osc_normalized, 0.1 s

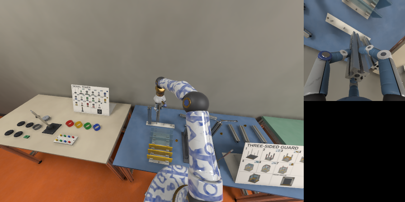R 609 201 241, 0 1 -100, 0 100 1, 22, tips 0 -15 143, 20 9 145, -20 8 145. Base. Camera 24 165 854, 73 12 -67, 16 -99 0

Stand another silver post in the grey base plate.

[-0.076, -0.070, 0.094, 0.000, 0.000, 0.000, 0.89, 0.000, 0.000, 0.000, 0.000, 0.000, 0.000, 0.000, 0.000, 0.000, 0.000, 0.000, 0.000]
